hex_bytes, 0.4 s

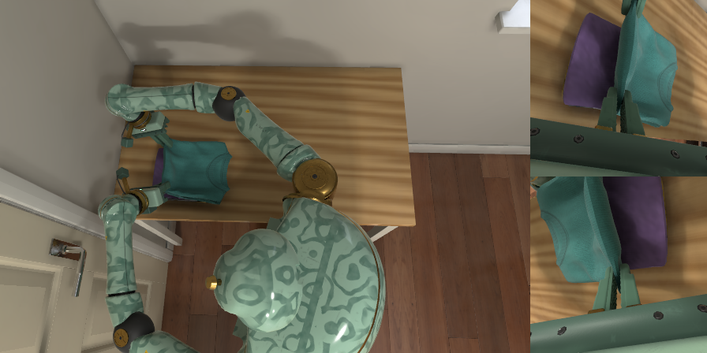R -333 1082 466, 35 91 -21, -93 36 1, 7. L -330 1084 330, 30 76 57, 94 -35 -3, 7. Base. Camera 2015, -3 95 31, 100 3 0

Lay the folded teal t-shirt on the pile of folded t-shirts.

7DF90B87082D7F380EF277B56F68627C88077D0F33800800800
